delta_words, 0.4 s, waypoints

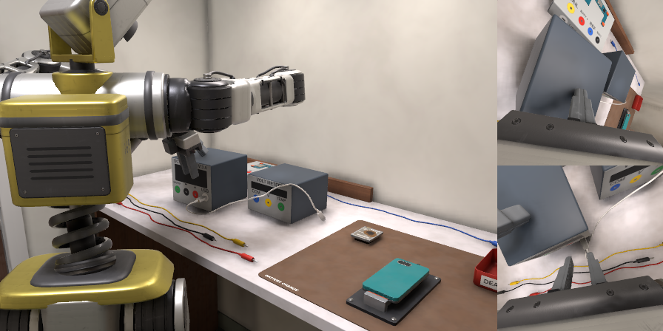R -156 309 1076, 18 95 27, 65 9 -76, 27. L -133 279 1185, 62 79 1, 71 -55 -43, 0. Base. Camera 435, 0 26 96, 100 0 0

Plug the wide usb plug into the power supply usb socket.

R right 23 up 63 near 4 tipnear 2 cw 30 tipleft 13 L down 2 near 1 tipaway 0 B500500500
